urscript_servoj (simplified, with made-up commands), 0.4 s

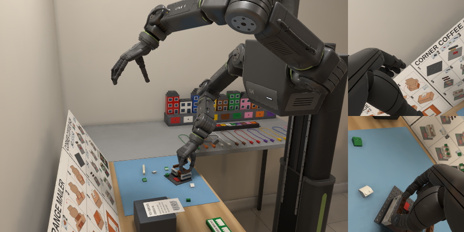R joints 14 56 -68 127 -2 -60 65, 336 -156 852, 0 -1 -100, 96 29 0, 17, tips 13 19 105, 13 59 105, 6 38 53, -9 35 47, -18 35 43. L joints 124 12 -110 87 88 -69 76, 568 -22 1250, 0 0 -100, -100 0 0, 81, tips 13 10 103, 18 -89 104, 3 -90 105, -11 -90 102, -24 -88 86. Torso joints 834. Base. Camera 697 897 1412, -27 -92 -29, -96 27 1
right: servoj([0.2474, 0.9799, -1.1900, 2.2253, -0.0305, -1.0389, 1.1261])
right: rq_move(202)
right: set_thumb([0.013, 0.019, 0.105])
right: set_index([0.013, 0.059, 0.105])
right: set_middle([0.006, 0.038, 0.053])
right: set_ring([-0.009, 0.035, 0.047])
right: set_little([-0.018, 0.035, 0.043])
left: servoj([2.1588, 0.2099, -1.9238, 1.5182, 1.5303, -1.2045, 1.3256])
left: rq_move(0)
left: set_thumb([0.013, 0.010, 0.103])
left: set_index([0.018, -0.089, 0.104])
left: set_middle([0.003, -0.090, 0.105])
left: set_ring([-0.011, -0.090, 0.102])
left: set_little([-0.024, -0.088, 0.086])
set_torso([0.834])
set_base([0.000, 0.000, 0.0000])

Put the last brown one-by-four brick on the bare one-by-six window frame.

right: servoj([0.2437, 0.9693, -1.1904, 2.2113, -0.0384, -1.0390, 1.1300])
right: rq_move(250)
right: set_thumb([0.013, 0.028, 0.103])
right: set_index([0.014, 0.050, 0.104])
set_base([0.000, 0.000, 0.0003])
